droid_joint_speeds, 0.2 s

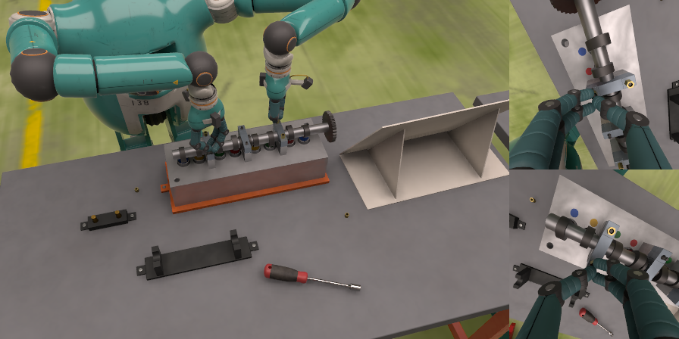R joints 120 28 -87 94 110 -79 -22, 385 74 175, 0 0 -100, -33 94 0, 0, tips 0 -5 143, 12 7 145, -12 4 144. L joints 75 84 -48 128 -78 94 33, 353 262 175, 0 -2 -100, 86 -51 1, 0, tips 0 6 144, 12 -8 146, -12 -5 145. Torso joints 471. Base. Camera 1097 -94 991, -58 23 -78, 38 92 -1

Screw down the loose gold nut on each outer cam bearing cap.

[0.14, 0.03, -0.16, 0.02, 0.12, 0.12, 2.07, 1.00, 0.000, -0.009, 0.008, 0.000, 0.012, 0.008, 0.000, 0.010, 0.004, -0.12, -0.02, 0.15, 0.01, 0.00, 0.09, -2.15, 1.00, 0.000, 0.000, 0.000, 0.000, 0.000, 0.000, 0.000, 0.000, 0.000, -0.001, 0.000, 0.000, 0.00]
